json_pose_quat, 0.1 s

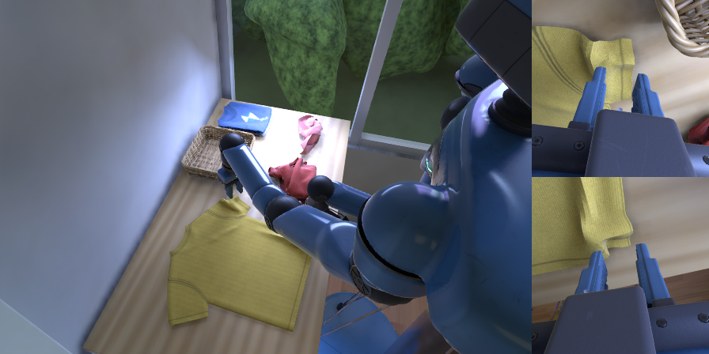R 323 -66 56, 0 0 -100, 29 -96 0, 34. L 624 -45 59, 0 0 -100, -26 -96 0, 31. Base. Camera 90 542 1036, 37 -54 -75, -80 -59 3
{"right": {"position": [0.323, -0.066, 0.056], "rotation": [0.002, 0.989, 0.147, 0.001], "gripper": 0.034}, "left": {"position": [0.624, -0.045, 0.059], "rotation": [0.000, 0.991, -0.133, 0.000], "gripper": 0.031}, "base": [0.000, 0.000, 0.000]}

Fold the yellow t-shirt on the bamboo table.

{"right": {"position": [0.325, -0.066, 0.051], "rotation": [0.002, 0.989, 0.148, 0.001]}, "left": {"position": [0.625, -0.046, 0.055], "rotation": [0.001, 0.992, -0.127, 0.002]}}
